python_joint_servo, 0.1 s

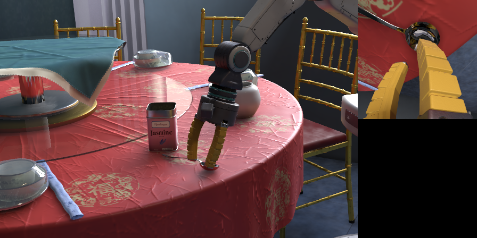R joints -15 52 80 28 125, 631 150 794, 33 8 -94, -89 36 -28, 32. Torso joints 399. Camera 915 1210 1254, -20 -93 -31, -97 23 -5
arm.servo_j([-0.256, 0.911, 1.395, 0.489, 2.178])
arm.gripper.move(0.032)
torso.move(0.399)

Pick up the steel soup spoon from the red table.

arm.servo_j([-0.226, 0.929, 1.288, 0.637, 2.171])
arm.gripper.move(0.031)
